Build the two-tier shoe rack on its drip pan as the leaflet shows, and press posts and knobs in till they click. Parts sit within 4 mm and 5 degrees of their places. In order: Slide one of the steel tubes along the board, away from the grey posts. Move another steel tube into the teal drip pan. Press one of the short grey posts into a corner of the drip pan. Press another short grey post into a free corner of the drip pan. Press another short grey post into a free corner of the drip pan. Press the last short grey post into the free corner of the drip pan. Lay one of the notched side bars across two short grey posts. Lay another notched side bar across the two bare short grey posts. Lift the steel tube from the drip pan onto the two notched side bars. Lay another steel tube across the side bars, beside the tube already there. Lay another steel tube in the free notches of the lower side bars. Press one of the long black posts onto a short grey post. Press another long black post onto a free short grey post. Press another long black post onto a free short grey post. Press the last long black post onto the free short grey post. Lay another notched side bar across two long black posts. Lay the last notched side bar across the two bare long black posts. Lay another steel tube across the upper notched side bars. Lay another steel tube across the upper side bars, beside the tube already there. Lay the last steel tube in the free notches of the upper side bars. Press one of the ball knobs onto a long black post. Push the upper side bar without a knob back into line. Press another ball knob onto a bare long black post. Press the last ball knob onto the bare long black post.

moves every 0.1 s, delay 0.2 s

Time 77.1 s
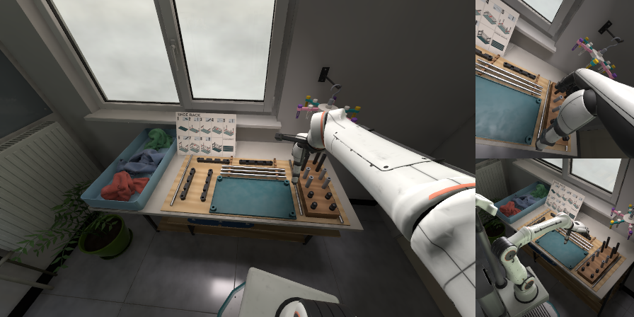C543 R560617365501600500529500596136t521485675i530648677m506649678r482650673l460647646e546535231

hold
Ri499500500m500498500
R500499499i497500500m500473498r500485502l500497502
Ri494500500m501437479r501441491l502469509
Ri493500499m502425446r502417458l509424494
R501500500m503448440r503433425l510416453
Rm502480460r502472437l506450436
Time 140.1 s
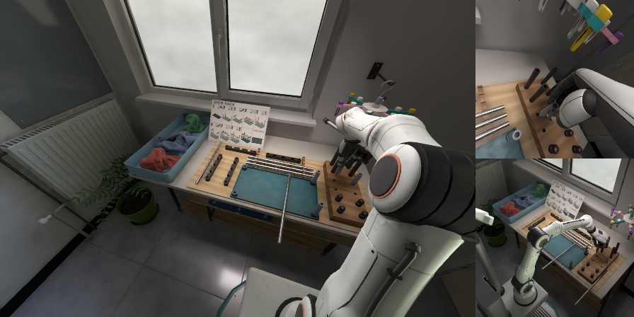C543 R625631388501600500594499534011t521550676i534582678m509583678r486558585l470558577e559541279

R439497492499506501500i498491497r500501496l500501497
R435503491499507501500r499501497l500501497
R434504491499507501500
R435505491499507501500r499502499
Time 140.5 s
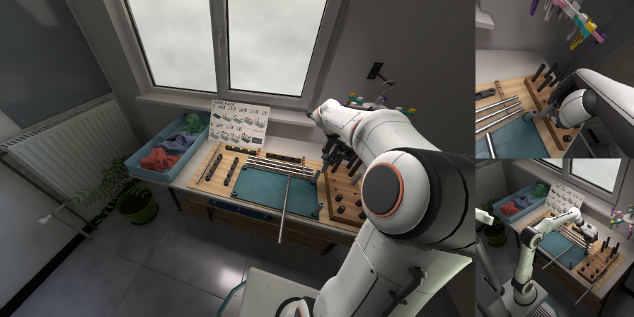C543 R601628386502600500597498524010t521550676i534582678m509582678r486559581l469559573e552538274

R435505491499507501500
R435505492499507501500
R435505491499507501500
R435505491499507501500
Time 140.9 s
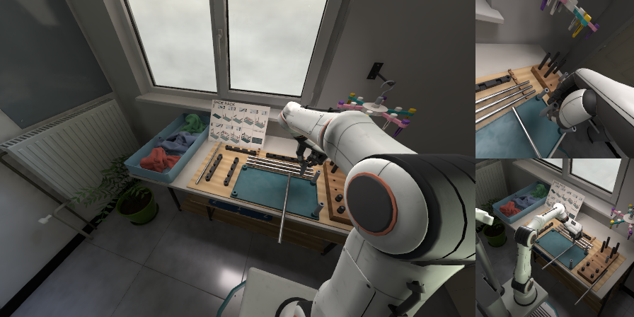C543 R573630382502600501599498514010t521550676i534582678m509582678r485560580l469560572e545538273

R435505491499507502500
R436505492499507502500
R436505491499507502500
R435505491499507501500
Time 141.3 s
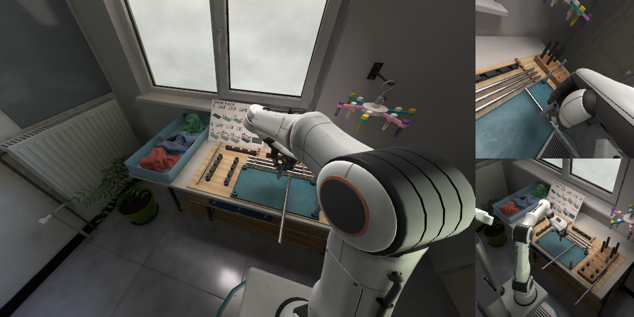C543 R545632379502600501600498503010t521550676i534582678m509582678r485560580l469560572e538539277

R435505491499507501500
R436505492499507502500
R439505492499507502500
R448508492499506501500
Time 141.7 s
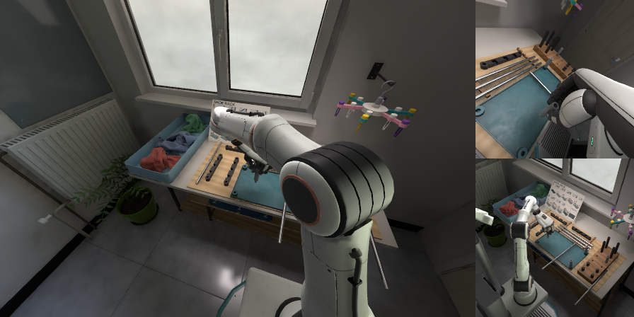C543 R517634375503600501600498492010t521550676i534582678m509582678r485560580l469560572e528544284

R459514494499504501500
R474524496500502502500
R487531497500501502500
R496527498
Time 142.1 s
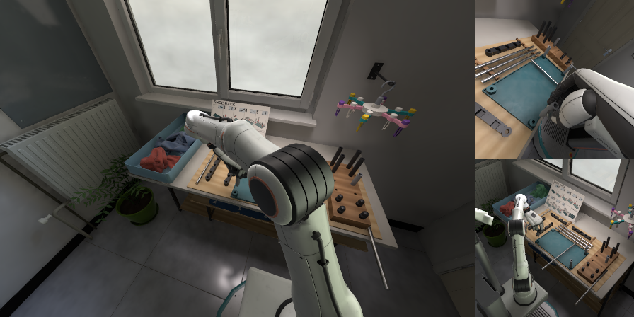C543 R498640373502600500599498485010t521550676i534582678m509582678r485560580l469560572e519550290

R499519499
R500508499
R501502499
hold
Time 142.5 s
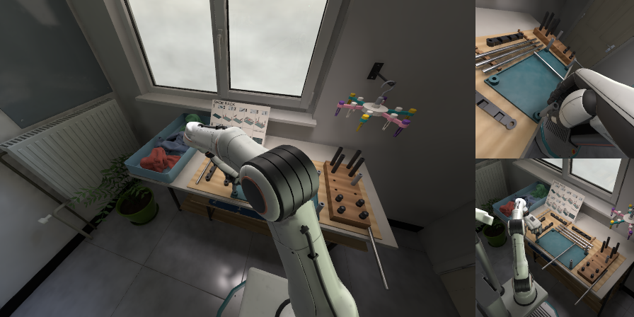C543 R497649373502600500599498485010t521550676i534582678m509582678r485560580l469560572e517552291

hold
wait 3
R502499498
hold
R501499499
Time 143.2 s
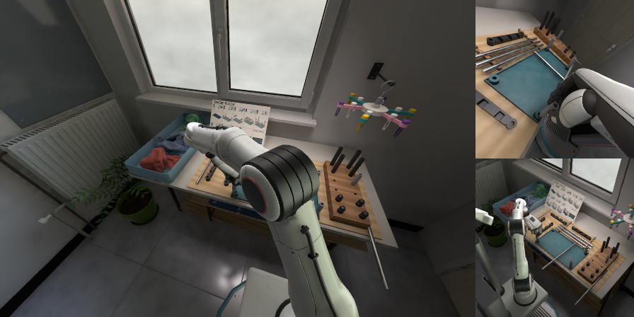C543 R497649373501600500599499485010t521550676i534582678m509582678r485560580l469560572e517552291

hold
hold
R500500499501500498500
R500501499502500497500
R499503499502500497500
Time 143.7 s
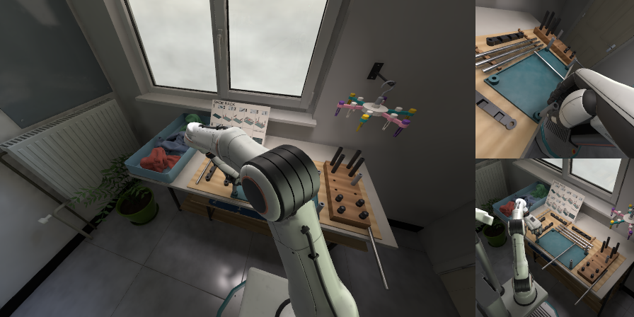C543 R497649373502600500599498485010t521550676i534582678m509582678r485560580l469560572e517552291

R500504500501500498500
R500505500501500498500
R500505499
R501503498
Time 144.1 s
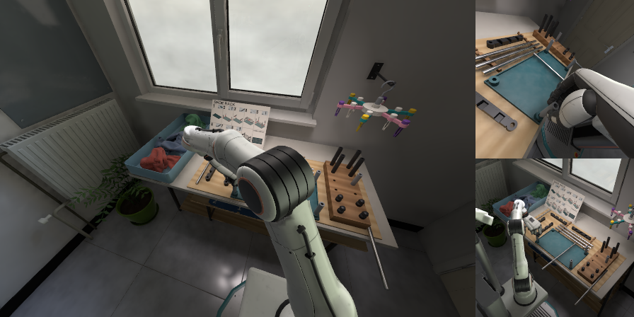C543 R497651373506600503599495485010t521550676i534582678m509582678r485560580l469560572e515553292

R501501499
hold
hold
hold
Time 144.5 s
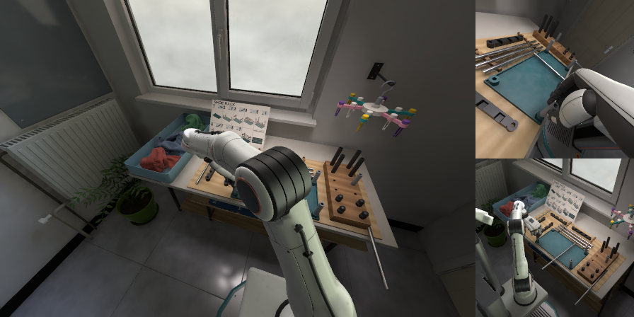C543 R497653373506600503599494485010t521550676i534582678m509582678r485560580l469560572e515553292

R501504499t504521493i498487495m500490495l500500501
R501510499t505527491i497484494m499487494
R501512499t505528490i497484494
R501511499l501500500
R501513498r500501499
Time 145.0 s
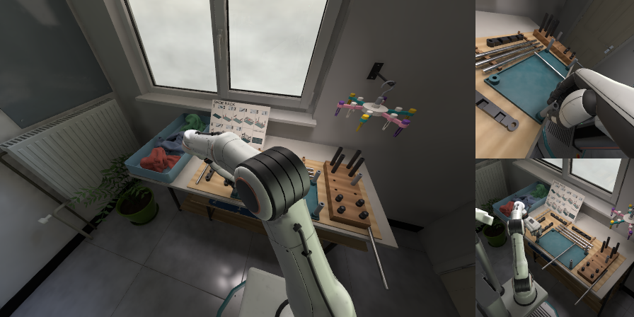C543 R497656373506600503599494485009t521551676i534581678m508581677r485561580l468560573e515554293

R501516498t503528490i496485495
R501516498
R501514499
R501510499
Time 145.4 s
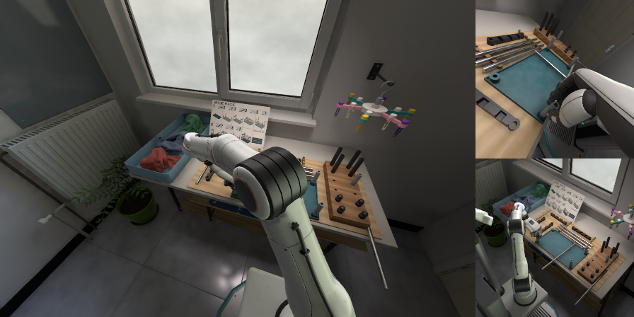C543 R497657374506600504599494485008t521552676i534581678m507581677r485561580l469560573e514555294

R502505499
R502500499
R502496499
R502496498
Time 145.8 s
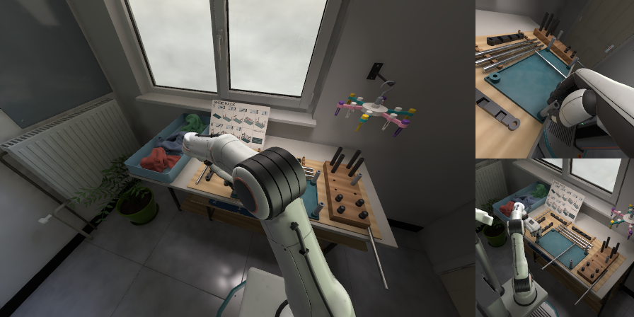C543 R497656373507600503599494485008t521552676i534582678m507581677r486561580l469560573e514555294

hold
hold
R501498499t502514495i498492497m500494497
R501499499t500501500i500499500m500499500
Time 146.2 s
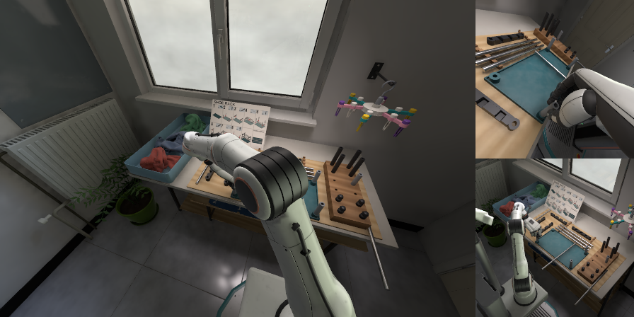C543 R497656373506600503599494485009t521551676i534582679m507581677r486561580l469560573e515554293

Rt500499500i500501500m500501500
Rt500499500i500502500m500502500
Rt500499500i500502500m500503500
R501499499t500498500i500503500m500503500
R501498499t500492500i499508500m500508500r500497504l501497503
R500494499t501492500i499507499m501506500r500496505l500498504
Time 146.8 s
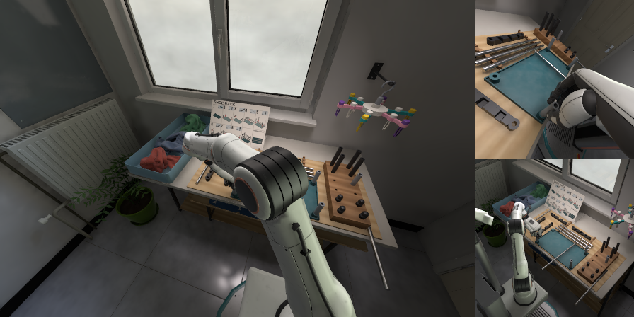C543 R497656373506600503599494485015t521548677i534585679m507585678r486561580l469560573e514554293

R500484499t501496500i500504499m501504500r500498509l501498508
R501474499m501501500r500499507l501499505
R506474500r500500506
R514480500499499500500l500500502
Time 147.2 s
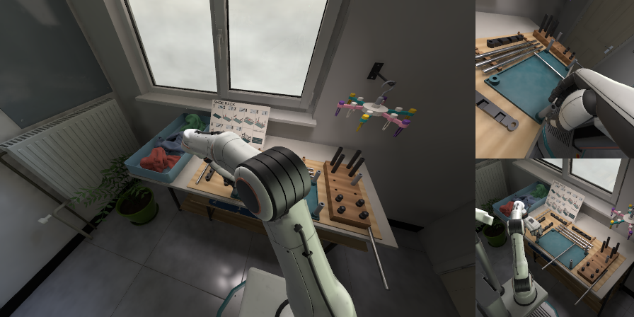C543 R497650373506600503599494485028t521541677i534591678m508591678r486558589l469556580e516553292

R529490500499497501500r500500503l500500502
R544495502500496501500l500500502
R555497502500495500500r500500502l501500502
R561497502500495500500
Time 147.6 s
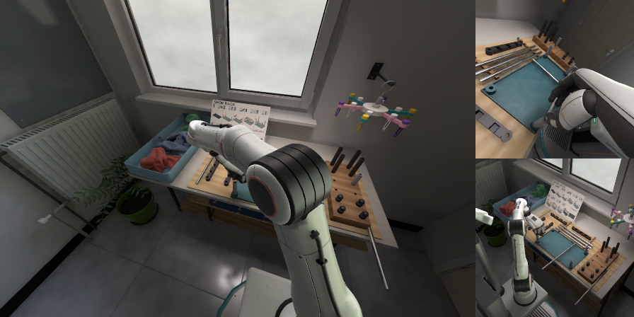C543 R509644374505600503599495489028t521542677i534591678m509591678r486557593l469556582e523548288

R563497502500495500500l501499501
R564496503500494500500l500499501
R564496503500494499500
R564497502500494499500
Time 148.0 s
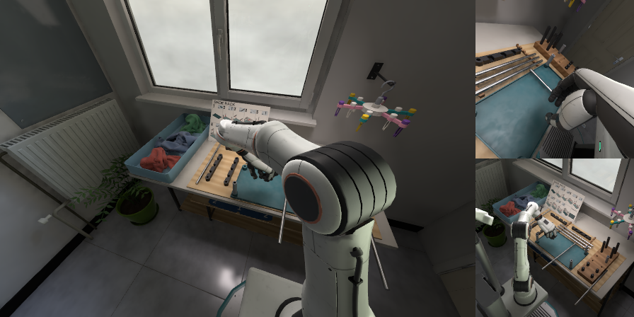C543 R535644375503600502600497498028t521542677i534591678m509591678r486557594l470555584e534541281

R564497502500494499500
R565497503500494499500l501500500
R565497503500495499500
R565497503501495499500
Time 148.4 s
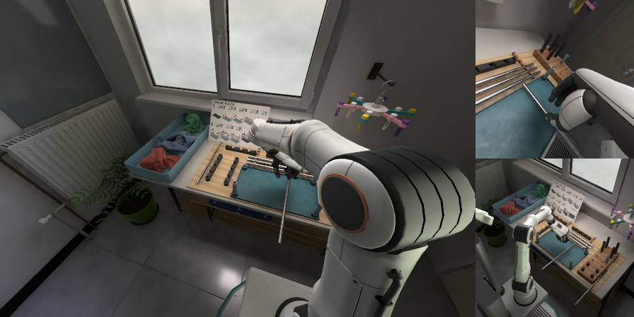C543 R562643377502600501600498507028t521542677i534591678m509591678r486557594l469555584e543538275

R565496503501494499500
R565496503501494499500
R564496503501494499500
R564496503500494499500
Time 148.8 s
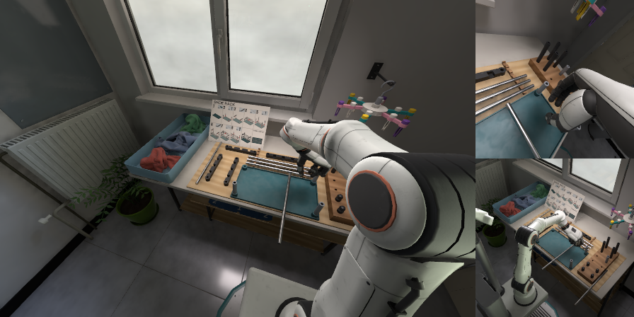C543 R590642379501600500599499516028t521542677i534591678m509591678r486557594l470555584e549538273

R565497503500495499500
R565497503501495499500
R565496503501494499500
R564496502501494498500
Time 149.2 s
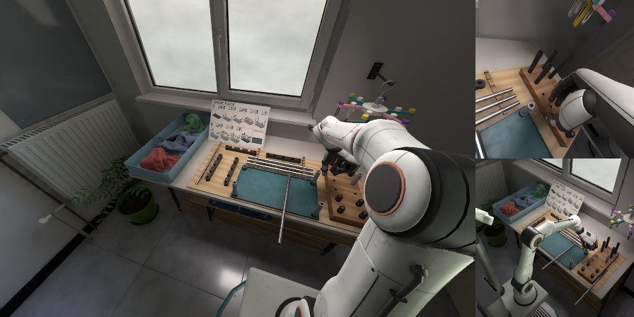C543 R618641380500600499597500525028t521542677i534591678m509591678r486557594l470555584e557539276

R562497503501495498500
R557498503501495499500
R545500502501496499500
R531504501501498499500
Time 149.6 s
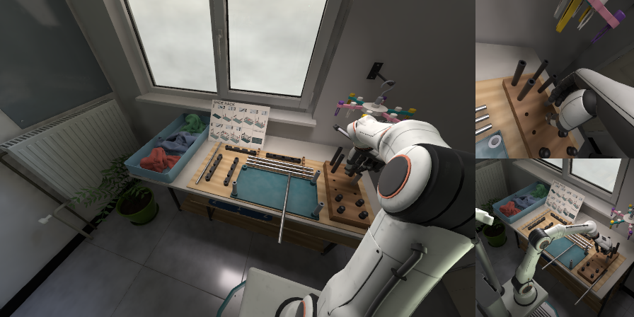C543 R644640382500600498594501533028t521542677i534591678m509591678r486557594l470555584e567543281

R516515500501499498500
R506525500
R500526500
R499519500
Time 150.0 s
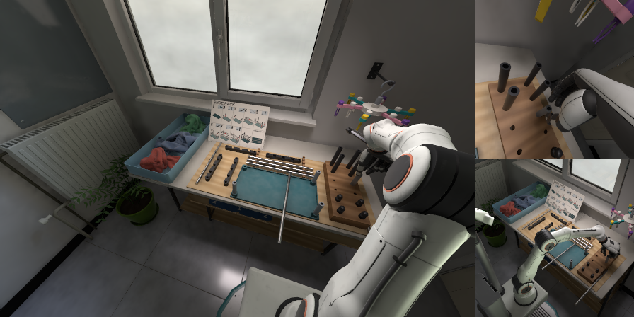C543 R653647382500600499593500536028t521542677i534592678m509591678r486557594l470555584e571546285

R499510499
hold
hold
hold
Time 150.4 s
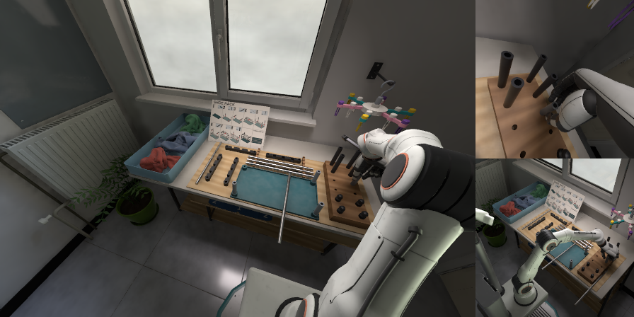C543 R653652382501600499593499536028t521542677i534592678m509591678r486557594l470555584e572547286

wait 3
R499499500
hold
hold
R499499499
hold
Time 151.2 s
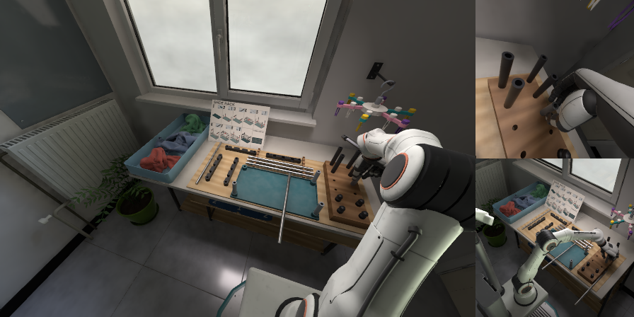C543 R653652382501600499593499536028t521542677i534592678m509591678r486557594l470555584e572547286

Rt500503500i500498500m500498500
R500499500t500505500i500496500m500495500
R501498500i500496500
Rt500504500i500496500m500495500
Rt500504500i500496500m500495500
R500499500t500504500i500496500m500495500
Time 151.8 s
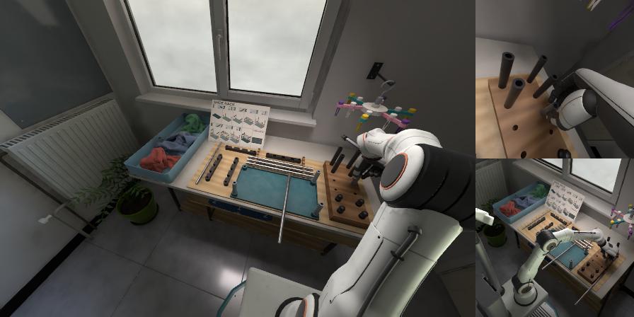C543 R653652383501600499593499536019t522546677i534588678m509586678r486557594l470555584e572547286

Rt500499500i500495500m501500500
Ri500495500
R499498499t500504499i499500500m500498499
R499488499t501511497i499499499m499495498r500500497l500501498
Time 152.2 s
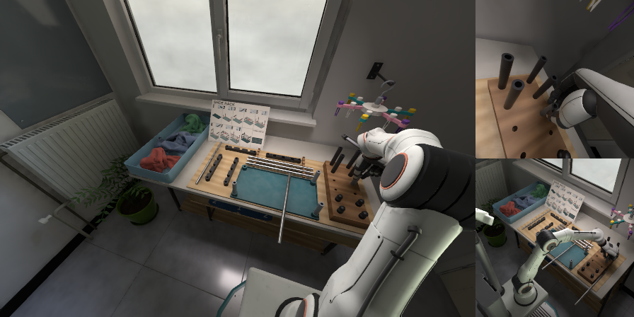C543 R653652383501600499593499536015t522547677i534583678m509584678r486557594l470555584e572547286

R498477498t501512497m499495498r500500496l501500496
R493477497t501511497i499496498m500494498r500500496l501501496
R485485496i499495498r500500496l501501496
R471490493t501511497i499494498m500493497r500500496l501501497
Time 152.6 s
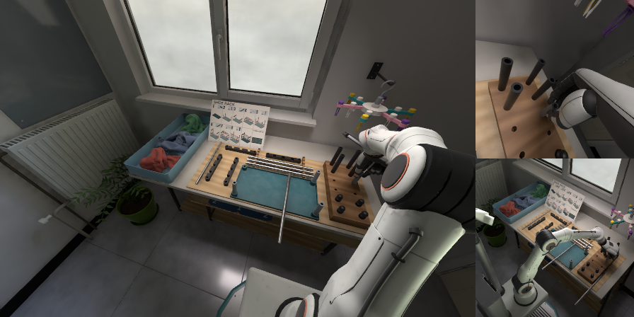C543 R652645383501600500593499536012t522550676i534584678m509583678r486557591l470556581e570545284

R457488490t501510498i499495499m500494498r500501496l500501497
R446486487r500501496l500501497
R442485486t501511497r500501496l500501497
R439486488t501513496i499494498m499493497r500501496l500501497
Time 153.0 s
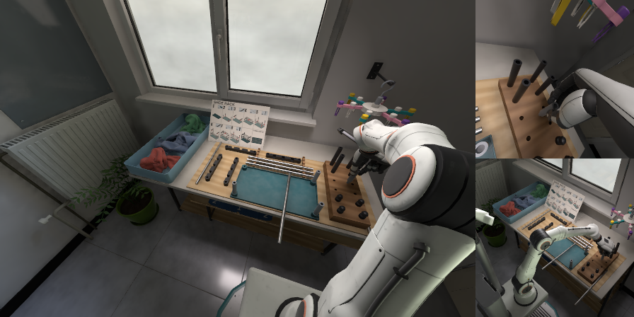C543 R638640379502600500593498536011t521550677i534583678m509583678r486558586l470557577e561540275

R438488492499499501500t501514495i499493497m499492496r500501496l500501497
R439494503499497502500r499501497l500501498
R440499514499495502500r499502498
R440504523498495502500
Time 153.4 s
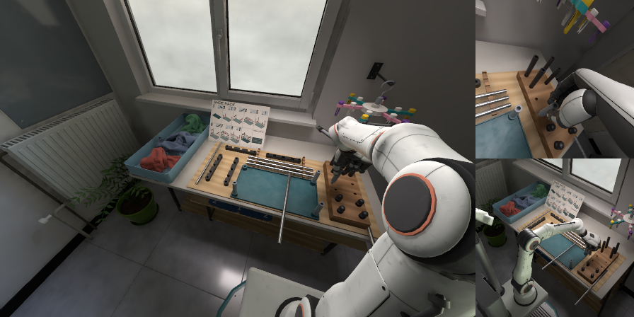C543 R612635376503600501593497536010t521550676i534582678m509582678r486559581l469559573e552536265

R441506526499494501500
R442506527500494501500
R443505526500494502500
R442505527500494502500
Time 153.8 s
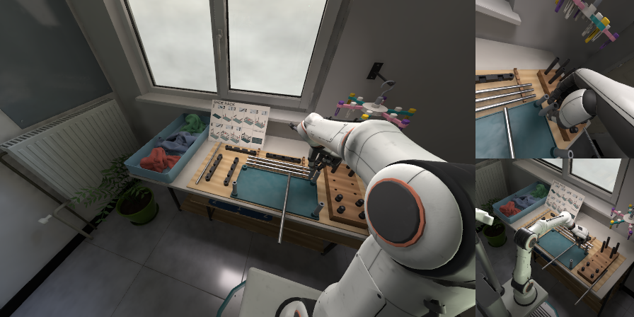C543 R586637385503600500590498544010t521550676i534582677m509582678r486560580l469559572e549537271

R443506527500494501500
R443506527500494501500
R444505526500494502500
R444505526500494502500
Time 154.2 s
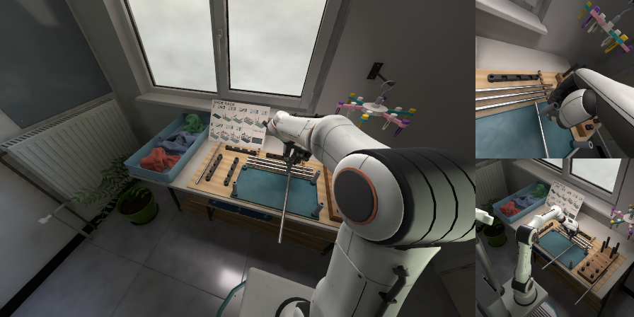C543 R561639397503600499586498551010t521550676i534582677m509582678r486560580l469559572e543541281

R444505526501494501500
R443505526501494501500
R445504525501494501500
R449504524501494501500
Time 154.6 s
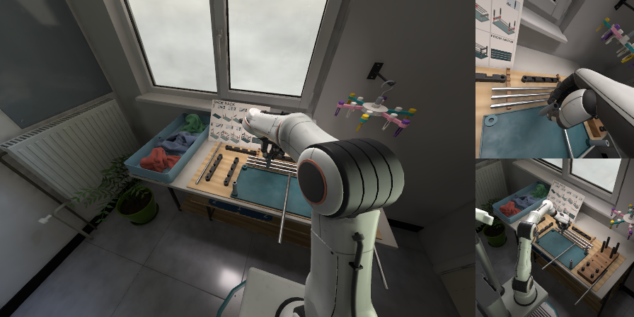C543 R536642409502600499581499558010t521550676i534582677m509582678r486560580l469559572e535547292

R455504521501495501500
R468506515501496501500
R480509509
R491511504
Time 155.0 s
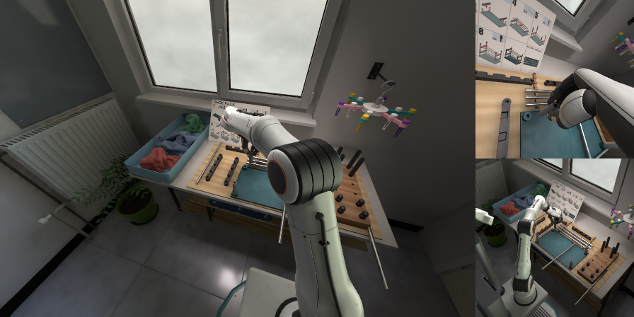C543 R515644418502600500577498564010t521550676i534582677m509582678r486560580l469559572e527555300

R498511501500499501500t503511497i498495498m500493497r500501499
R502506499500499501500t502509498i498496499m500494498
R502501498
Ri499495499m500495498
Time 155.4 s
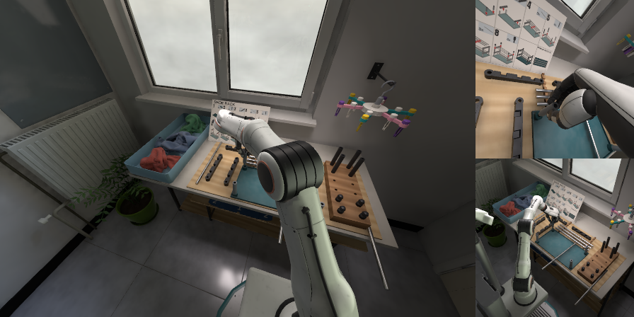C543 R511649420502600499575499566011t522550676i534583677m509582678r486561580l469559572e525557302

hold
hold
hold
hold
